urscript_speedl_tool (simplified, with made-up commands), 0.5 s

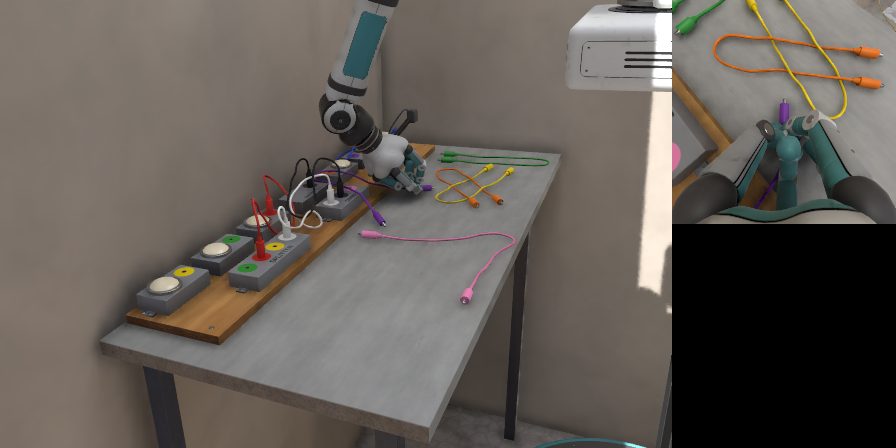R 152 453 1294, 64 72 26, -33 56 -76, 18, tips 0 19 115, -2 3 131, 4 10 144, 14 -14 91, -11 -1 145. Base. Camera 473, -2 38 92, 100 5 0

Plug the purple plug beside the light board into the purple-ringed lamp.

speedl(in_tool([0.006, -0.124, -0.126, -0.42, -0.47, 0.43]), a=5)
rq_move(225)
set_thumb([0.000, 0.001, 0.000])
set_index([-0.001, 0.001, -0.002])
set_middle([-0.005, -0.004, -0.004])
set_ring([0.000, 0.000, 0.000])
set_little([0.000, 0.000, 0.000])
set_base([0.000, 0.000, 0.000])
